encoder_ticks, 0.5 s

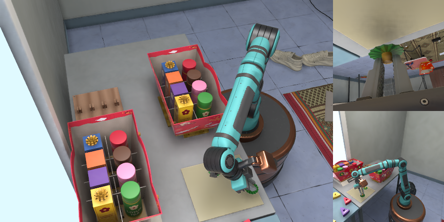R joints -31 12 94 37 91 -118, 557 453 56, -51 39 -76, -59 -81 -2, 15. Base. Camera 1160 734 1188, -38 -51 -77, -81 59 1
1697,2183,3113,2468,3086,701,15,0,0,2048

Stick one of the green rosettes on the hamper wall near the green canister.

1608,1944,3310,2140,2781,802,15,0,0,2048
